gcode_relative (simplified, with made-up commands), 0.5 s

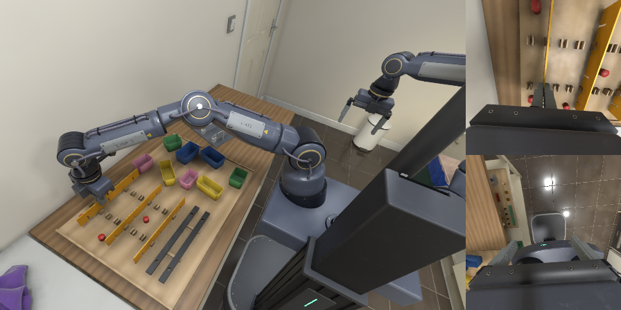R 303 52 284, 0 0 -100, 0 -100 0, 110. L -298 703 59, 0 0 -100, -1 -100 0, 2. Base. Camera -503 248 695, 68 21 -70, 43 -89 15

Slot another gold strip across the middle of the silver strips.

T1 G91 G1 X0.1 Y0.0 Z0.0
T2 G91 G1 X66.5 Y-12.3 Z54.2 A-0.1 B0.1 C9.9 S0.1
